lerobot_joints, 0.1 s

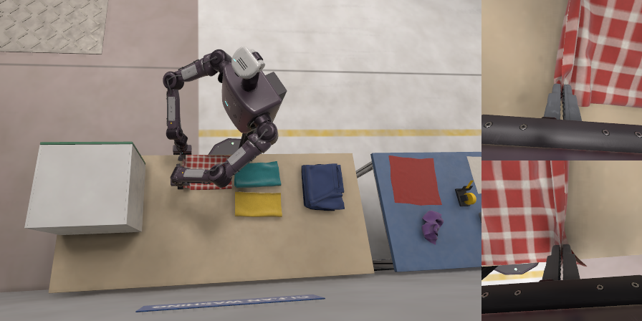R joints 56 25 -99 81 -52 -25 75, 419 -57 864, 6 11 -99, 89 -46 1, 3. L joints 72 13 -122 57 -47 9 24, 509 98 865, -5 -12 -99, -89 45 -1, 3. Torso joints 933. Base. Camera 591 596 2686, -25 -24 -94, -86 50 10
{"right_j1.pos": 56.1, "right_j2.pos": 24.5, "right_j3.pos": -99.3, "right_j4.pos": 80.8, "right_j5.pos": -52.3, "right_j6.pos": -25.2, "right_j7.pos": 75.3, "right_grip.pos": 3, "left_j1.pos": 71.5, "left_j2.pos": 12.8, "left_j3.pos": -121.9, "left_j4.pos": 57.2, "left_j5.pos": -46.7, "left_j6.pos": 8.7, "left_j7.pos": 23.9, "left_grip.pos": 3, "t1.pos": 933.2, "forward.pos": 0.0, "left.pos": 0.0, "turn_left.pos": 0.0}

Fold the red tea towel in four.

{"right_j1.pos": 56.3, "right_j2.pos": 25.1, "right_j3.pos": -99.2, "right_j4.pos": 84.7, "right_j5.pos": -53.7, "right_j6.pos": -28.6, "right_j7.pos": 78.0, "right_grip.pos": 1, "left_j1.pos": 73.3, "left_j2.pos": 17.0, "left_j3.pos": -121.1, "left_j4.pos": 64.3, "left_j5.pos": -46.7, "left_j6.pos": 5.5, "left_j7.pos": 25.0, "left_grip.pos": 1, "t1.pos": 933.2, "forward.pos": 0.0, "left.pos": -0.1, "turn_left.pos": 0.0}
